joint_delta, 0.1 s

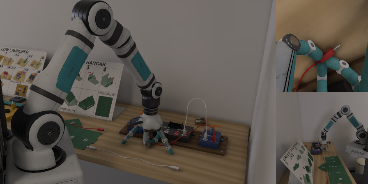R joints -24 28 112 0 39 -23, 505 202 1, 0 0 -100, 68 73 0, 8, tips 0 -12 132, 106 -34 135, 7 10 132, -7 10 132, -105 -34 136. Torso joints 544. Base. Camera 42 -788 617, 36 87 -33, 93 -37 3

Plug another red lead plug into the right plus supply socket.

R500497502500499500492t500506496i495502505m497495496r504496496l505501504 B500500500
